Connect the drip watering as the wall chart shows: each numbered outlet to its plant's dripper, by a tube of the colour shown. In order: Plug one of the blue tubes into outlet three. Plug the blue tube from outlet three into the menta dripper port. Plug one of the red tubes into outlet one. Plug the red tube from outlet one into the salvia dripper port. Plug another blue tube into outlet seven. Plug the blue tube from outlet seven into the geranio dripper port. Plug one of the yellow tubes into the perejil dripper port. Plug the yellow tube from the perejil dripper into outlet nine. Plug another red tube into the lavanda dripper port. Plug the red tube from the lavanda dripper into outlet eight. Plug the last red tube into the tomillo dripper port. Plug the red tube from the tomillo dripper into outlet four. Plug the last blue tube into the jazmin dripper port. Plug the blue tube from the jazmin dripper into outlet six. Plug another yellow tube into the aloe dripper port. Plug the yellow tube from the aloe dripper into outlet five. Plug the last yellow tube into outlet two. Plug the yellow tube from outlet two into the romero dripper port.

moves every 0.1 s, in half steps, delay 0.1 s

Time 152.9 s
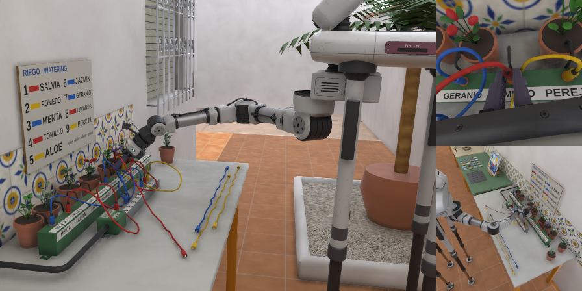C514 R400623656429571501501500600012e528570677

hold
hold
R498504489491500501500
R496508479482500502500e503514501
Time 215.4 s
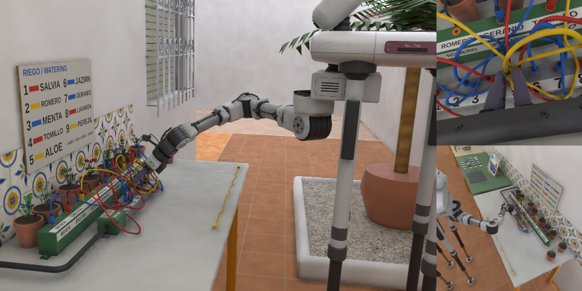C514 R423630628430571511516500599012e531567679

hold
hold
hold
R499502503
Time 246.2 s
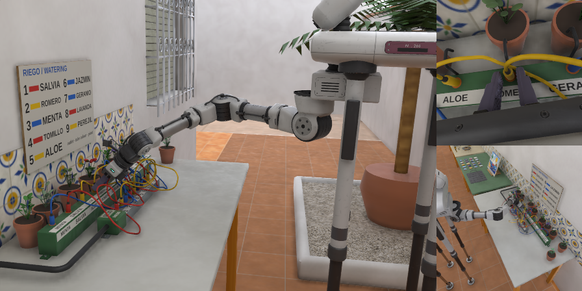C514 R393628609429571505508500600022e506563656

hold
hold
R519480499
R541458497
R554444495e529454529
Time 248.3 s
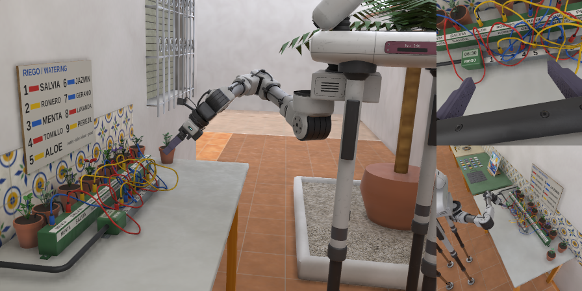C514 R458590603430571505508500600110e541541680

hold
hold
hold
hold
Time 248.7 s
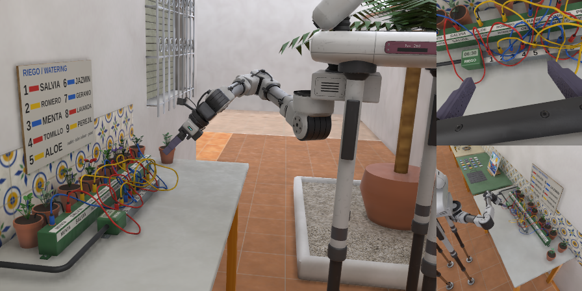C514 R458590603430571505508500600110e541541680

hold
hold
hold
hold
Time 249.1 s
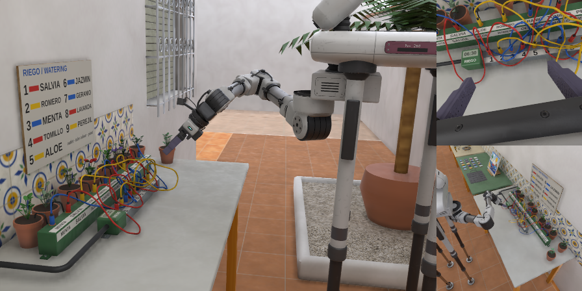C514 R458590603430571505508500600110e541541680

done
